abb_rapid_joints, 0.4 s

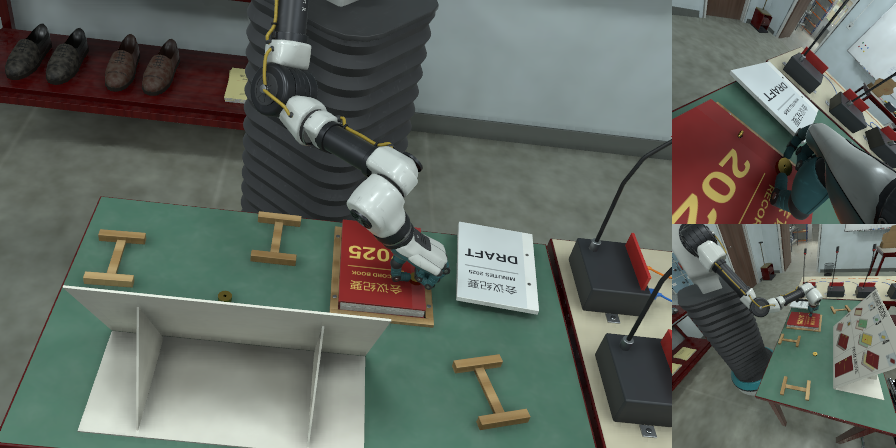R joints 16 25 79 53 -72 -52, 487 -331 24, 0 1 -100, 71 70 0, 12, tips 17 29 106, 18 66 109, 7 45 63, -10 43 56, -22 42 51. Torso joints 430. Base. Camera 942 -1207 991, -45 60 -66, 74 67 11
MoveAbsJ [16.0,25.4,79.1,53.5,-72.0,-52.3], vmax, fine, tool0;
g_MoveTo 12.0;
Set_thumb [17.1,28.7,106.5];
Set_index [18.2,66.3,108.9];
Set_middle [6.5,44.9,63.0];
Set_ring [-10.2,43.3,56.1];
Set_little [-22.0,42.0,51.1];
Set_torso [429.9];
Set_base [0.0,0.0,0.0];

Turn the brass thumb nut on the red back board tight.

MoveAbsJ [11.9,24.4,84.3,46.2,-66.1,-37.8], vmax, fine, tool0;
g_MoveTo 0.0;
Set_thumb [22.8,52.7,93.5];
Set_index [22.3,41.9,93.4];
Set_middle [6.5,44.5,63.3];
Set_ring [-10.4,43.5,55.8];
Set_little [-21.6,42.0,51.1];
Set_base [0.0,0.2,0.0];
